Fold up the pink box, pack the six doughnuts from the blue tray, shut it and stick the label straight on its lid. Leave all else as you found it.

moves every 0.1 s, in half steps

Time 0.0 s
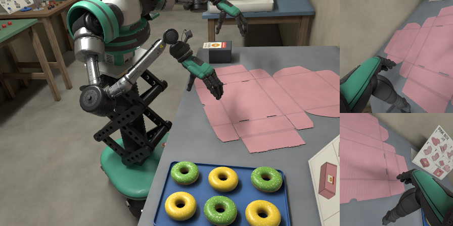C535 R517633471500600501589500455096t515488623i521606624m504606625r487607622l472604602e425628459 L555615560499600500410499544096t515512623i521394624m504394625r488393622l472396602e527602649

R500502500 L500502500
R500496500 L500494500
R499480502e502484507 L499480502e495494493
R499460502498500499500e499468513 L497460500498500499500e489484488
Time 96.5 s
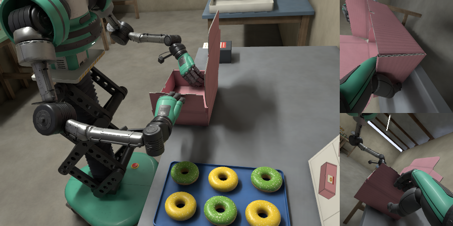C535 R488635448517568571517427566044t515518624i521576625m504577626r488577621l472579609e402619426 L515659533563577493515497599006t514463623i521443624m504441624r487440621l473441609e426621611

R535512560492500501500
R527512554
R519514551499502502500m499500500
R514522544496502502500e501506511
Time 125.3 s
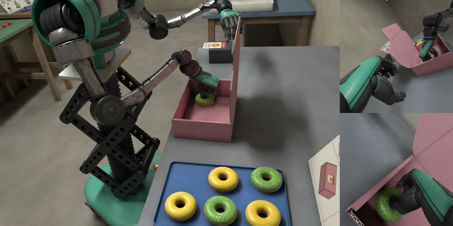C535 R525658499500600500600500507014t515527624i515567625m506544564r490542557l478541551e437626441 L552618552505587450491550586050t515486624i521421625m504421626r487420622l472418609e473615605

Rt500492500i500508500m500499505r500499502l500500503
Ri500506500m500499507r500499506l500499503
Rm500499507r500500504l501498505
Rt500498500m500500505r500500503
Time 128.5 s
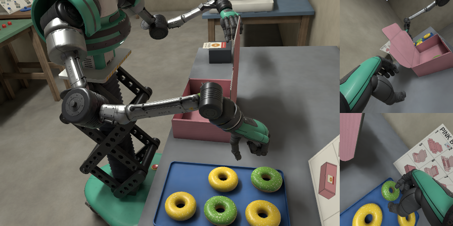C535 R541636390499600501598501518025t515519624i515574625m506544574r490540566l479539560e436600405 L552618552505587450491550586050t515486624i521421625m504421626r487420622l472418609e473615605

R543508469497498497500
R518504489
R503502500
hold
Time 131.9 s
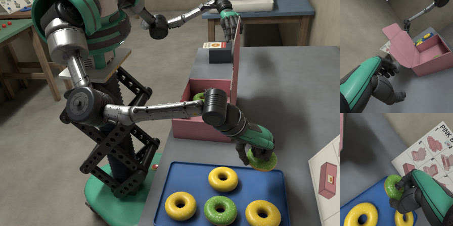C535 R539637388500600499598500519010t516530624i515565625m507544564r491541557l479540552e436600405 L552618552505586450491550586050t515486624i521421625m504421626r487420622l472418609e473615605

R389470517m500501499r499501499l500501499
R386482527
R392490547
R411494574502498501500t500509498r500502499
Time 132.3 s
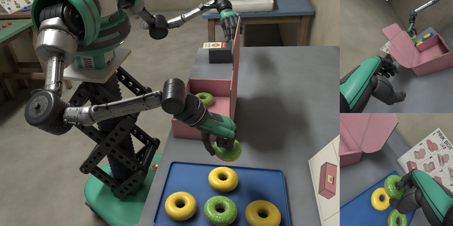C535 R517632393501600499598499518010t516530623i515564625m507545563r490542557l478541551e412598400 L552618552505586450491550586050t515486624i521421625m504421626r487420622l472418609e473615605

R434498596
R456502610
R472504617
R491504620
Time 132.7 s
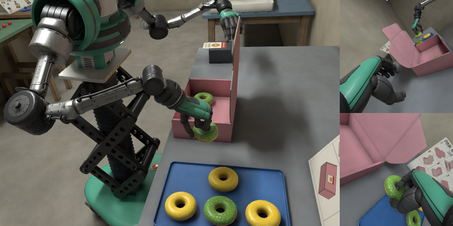C535 R507631414501600500598500519009t515530624i515564625m507545563r490543556l478541551e401598402 L552618552505586450491550586050t515486624i521421625m504421626r487420622l472418609e473615605

R512504620e533528511
R529502616e558538516
R536502614e571546525
R538500614e579546535
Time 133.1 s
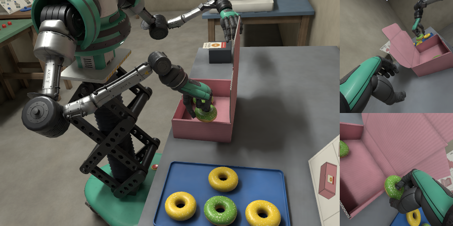C535 R511631438500600500598500519009t515531624i515564625m507545563r490543556l478541551e410605405 L552618552505587450491550586050t515486624i521421625m504421626r487420622l472418609e473615605

R539502617
R537500615
R537502615
R537500615501502498500
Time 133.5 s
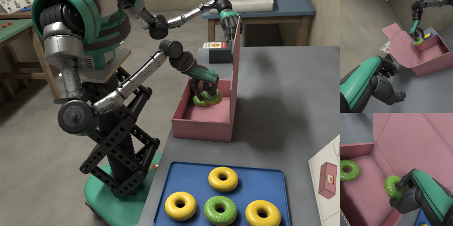C535 R518631461500600500598500519009t515531624i515564625m507545563r490543556l478541551e427614415 L552618552505587450491550586050t515486624i521421625m504421626r487420622l472418609e473615605

R537502615
R537508612
R539520607
R535546584
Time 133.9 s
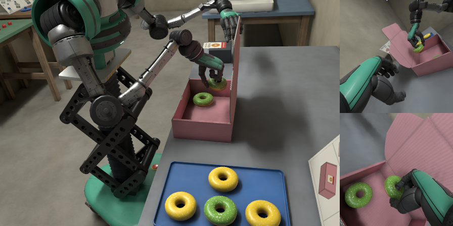C535 R526632484500600500598500519009t515531624i515564625m507545563r490543556l478541551e442619429 L552618552505587450491550586050t515486624i521421625m504421626r487420622l472418609e473615605

R529578552
R521598521
R514598505
R507582501
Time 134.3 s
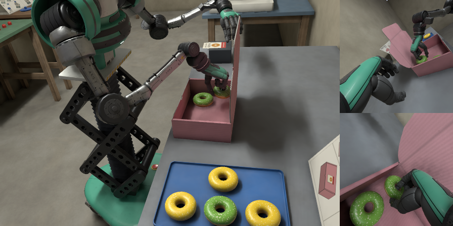C535 R531649492500600500598500519009t515531624i515564625m507545563r490543556l478541551e442622436 L552618552505587450491550586050t515486624i521421625m504421626r487420622l472418609e473615605

R503560500
R498538499
R500518497
R500508497500500500500
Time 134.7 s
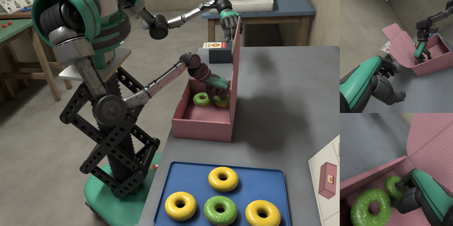C535 R531657492500600500598500519009t515531624i515564625m507545563r490543556l478541551e440623436 L552618552505587450491550586050t515486624i521421625m504421626r487420622l472418609e473615605

hold
hold
Rt501507499i501492498
Rt500502500i500497500
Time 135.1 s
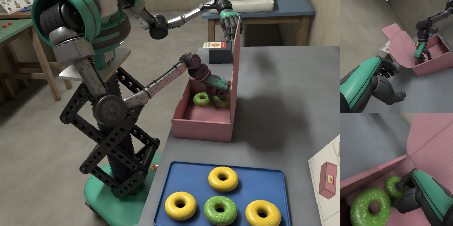C535 R531657492500600500598500519009t515531624i515564625m507545563r490543556l478541551e440623436 L552618552505587450491550586050t515486624i521421625m504421626r487420622l472418609e473615605

Rt500499500i500501500
Rt500499500i500501500
Rt500498500i500502500
Rt500497500i500502500
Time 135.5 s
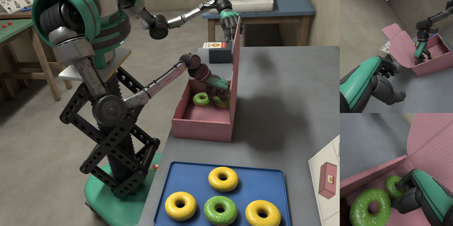C535 R531657492500600500598500519012t515529624i515567625m507545563r490543556l478541551e440623436 L552618552505587450491550586050t515486624i521421625m504421626r487420622l472418609e473615605

Rt500493500i500506500m500499502r500499501l500499501
Rt500490500i500507500m500499505r500499502l500499504
Rt501491500m500500506r500498506l500499503
Ri500504500m500500506r500499504l501499506
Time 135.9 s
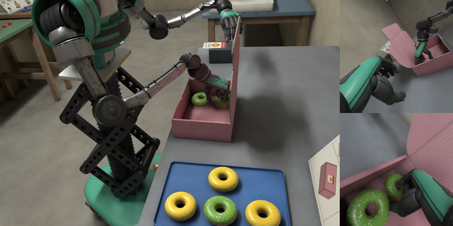C535 R531657492500600500598500519025t515519624i515573625m507544568r490541560l478540555e440623436 L552618552505587450491550586050t515486624i521421625m504421626r487420622l472418609e473615605

Rm500500506r500499507
Rt500500501l501499504
R500496500i500501500r500499503
R497468500i500501500r500500501l500500501
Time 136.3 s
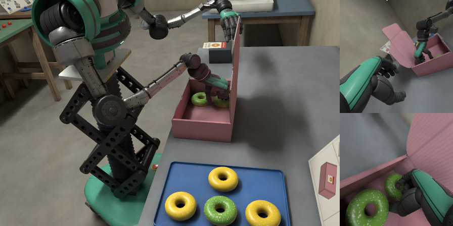C535 R531657492500600500598500519026t515519625i515575625m507544573r490540565l479539559e440623436 L552618552505587450491550586050t515486624i521421625m504421626r487420622l472418609e473615605

R494434500m500500501
R493408502i500499500
R490400496i500499500
R484414470500506500500
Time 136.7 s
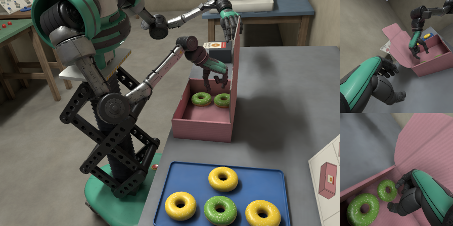C535 R529638491501600500598499519026t515519625i515575625m507544574r490540566l479539560e443621435 L552618552505586450491550586050t515486624i521421625m504421626r487420622l472418609e473615605

R477438435500512500500
R471470405499518502500
R468490392499520502500
R467500386499520502500e438484437
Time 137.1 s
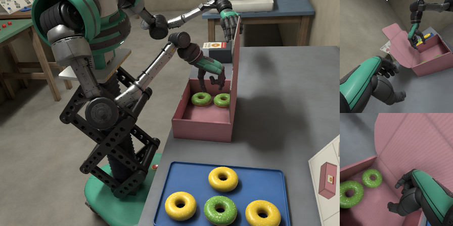C535 R524632472500600500600500506026t515519625i515574625m507544574r490540566l479539560e437619427 L552618552505586450491550586050t515486624i521421625m504421626r487420622l472418609e473615605

R469502387500520500500
R469502387500520500500
R469502387500520500500
R469500387499520502500
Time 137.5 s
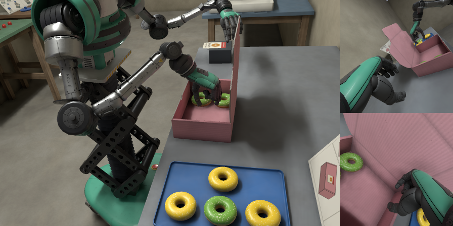C535 R518632449501600500600499492026t515519625i515574625m507544574r490540566l479539560e423615415 L552618552505586450491550586050t515486624i521421625m504421626r487420622l472418609e473615605

R469502387499520502500
R469502387499520502500
R470502389500522500500
R479502388500522500500
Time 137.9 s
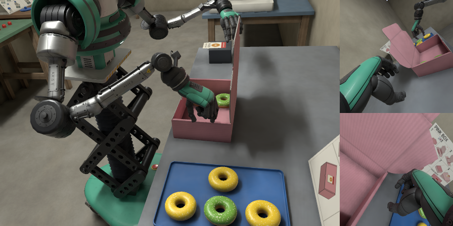C535 R512632426501600501597500477026t515519625i515574625m507544574r490540566l479539560e411609408 L552618552505586450491550586050t515486624i521421625m504421626r487420622l472418609e473615605

R493504387499524502500
R516506388499526502500
R536508390500526500500
R548510393498528499500
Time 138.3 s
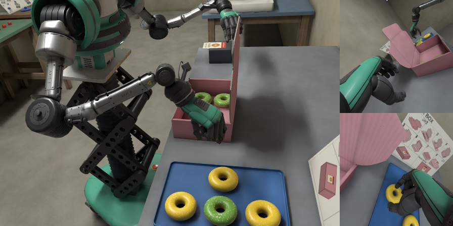C535 R516633404500600501592501461026t515519625i515574625m507544574r490540566l479539560e410606406 L552618552505586450491550586050t515486624i521421625m504421626r487420622l472418609e473615605

R553510397498528499500
R556510400498528499500
R557510399498528499500
R557512399497528500500
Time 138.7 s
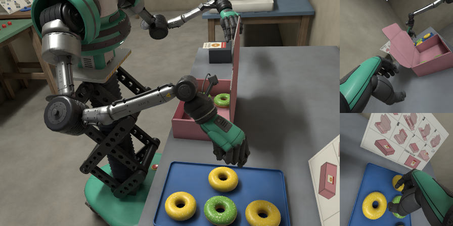C535 R527635383500600501583501444026t515519625i515574625m507544574r490540566l479539560e422606406 L552618552505587450491550586050t515486624i521421625m504421626r487420622l472418609e473615605

R556512400497528500500
R552510410498524499500
R545508425498520499500
R527506454498514499500
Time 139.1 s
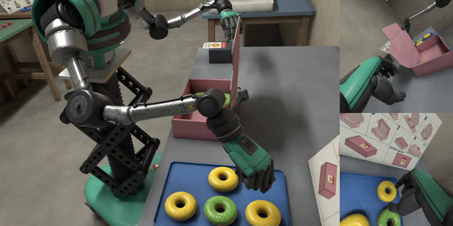C535 R537637366499600501573501431026t515519625i515574625m507544574r490540566l479539560e437602407 L552618552505587450491550586050t515486624i521421625m504421626r487420622l472418609e473615605

hold
R503502500
hold
hold
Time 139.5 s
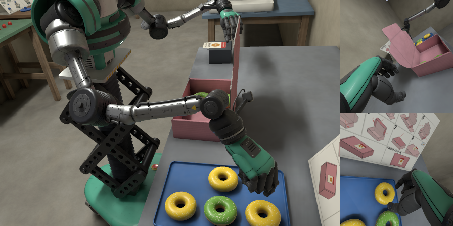C535 R537637365500600500572500430026t515519625i515574625m507544574r490540566l479539560e440602408 L552618552505587450491550586050t515486624i521421625m504421626r487420622l472418609e473615605

R500540500
R498576499
R497590500
R498574499
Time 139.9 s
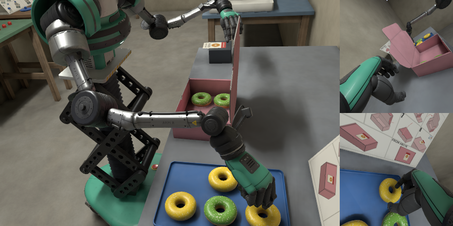C535 R537650365500600501572500430026t515519625i515574625m507544574r490540566l479539560e439604410 L552618552505587450491550586050t515486624i521421625m504421626r487420622l472418609e473615605

R500562500
R500548500
R502528501
hold
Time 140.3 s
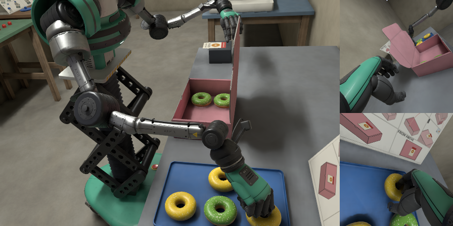C535 R537658365500600500572500430025t515519625i515574625m507544574r490540566l479539560e440606412 L552618552505587450491550586050t515486624i521421625m504421626r487420622l472418609e473615605

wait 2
Rt500507499i500495500
Rt500513499i500489500
Rt500513500i500488500
Rt500501500i500498500
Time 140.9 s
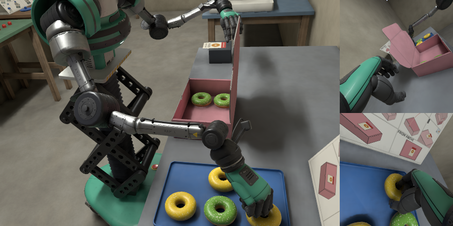C535 R538658365500600500572500430014t515527625i515567626m507544574r490540566l479539560e440606412 L552618552505587450491550586050t515486624i521421625m504421626r487420622l472418609e473615605

Rt500503498i501496498m500500499r500500499l500500499
Rt501508497i502491497m500500497r500500497l500500497
Rt501510497i502490497l501500497
Rt501511498i501490498m500500497r500500497
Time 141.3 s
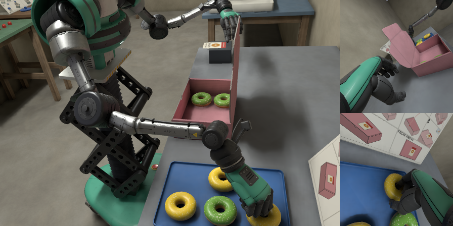C535 R537658365500600500572500430013t515527624i516566625m507544572r490540563l479539557e440606412 L552618552505587450491550586050t515486624i521421625m504421626r487420622l472418609e473615605

R499484502t501510498m500500497r500500497l501501498
R500456500m500500497l501500498
R499428502m500500497r500500497l500500498
R496414507500498500500m500500497l500500498
